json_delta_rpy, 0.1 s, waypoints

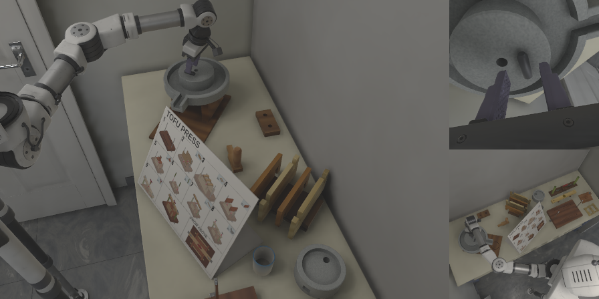R 866 103 220, -9 26 -96, -94 -35 -1, 36. Base. Camera 206 -776 1020, 45 48 -75, 73 -68 0

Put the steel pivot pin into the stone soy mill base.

{"arm": {"position": {"x": 1.6, "y": -3.3, "z": -4.0}, "rotation": {"roll": 12.9, "pitch": 5.3, "yaw": 0.6}}, "base": {"forward": -0.2, "left": -0.3, "turn_left": 0.0}}
